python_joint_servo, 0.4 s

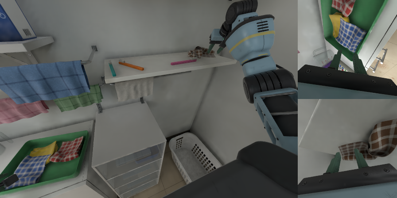R joints 109 45 -32 54 32 -98 16, 618 -609 1279, 52 -34 -79, 54 84 0, 41. L joints 67 85 -73 126 30 -63 150, 442 459 927, 59 27 -76, -80 10 -59, 34. Torso joints 472. Base. Head -20 37. Camera 150 -30 1406, 75 -27 -61, -34 -94 0
right.servo_j([1.898, 0.791, -0.554, 0.938, 0.557, -1.712, 0.288])
right.gripper.move(0.041)
left.servo_j([1.173, 1.491, -1.280, 2.207, 0.526, -1.092, 2.610])
left.gripper.move(0.034)
torso.move(0.472)
base.move(0.000, 0.000, 0.000)
head.move(-0.350, 0.650)

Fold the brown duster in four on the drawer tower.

right.servo_j([1.940, 0.749, -0.569, 0.795, 0.536, -1.631, 0.231])
